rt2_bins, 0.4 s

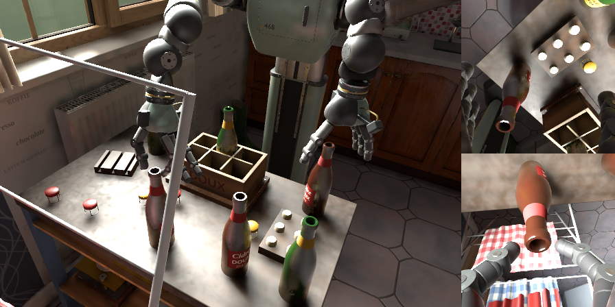R 768 -38 246, 29 5 -95, -2 100 5, 37, tips 0 -29 145, 23 100 132, 0 26 146, -23 101 131. L 541 300 276, 1 -1 -100, 72 -70 1, 126, tips 0 76 145, 23 -74 147, 0 -74 147, -23 -74 147. Base. Camera 1217 378 702, -73 -37 -57, -48 87 5

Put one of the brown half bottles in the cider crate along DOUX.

0 127 128 110 128 128 128 238 128 132 127 128 127 129 128 119 125 128 126 129 128 128 128 128 128 128 0 128 128 128 128 128 128 128 128 128 128 128 128 128 128 128
